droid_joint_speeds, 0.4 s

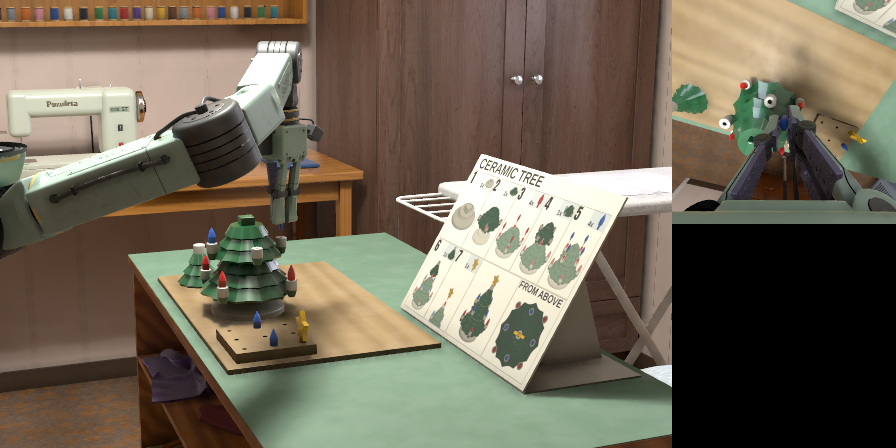R joints 42 108 -76 97 -70 101 46, 708 85 182, 0 0 -100, 24 -97 0, 10. Torso joints 587. Base. Camera 61 -1482 535, 42 88 -22, 90 -43 0

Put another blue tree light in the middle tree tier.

[-0.17, -0.01, -0.02, -0.12, -0.04, 0.03, -0.08, 1.00, 0.000, 0.000, 0.000, 0.000]
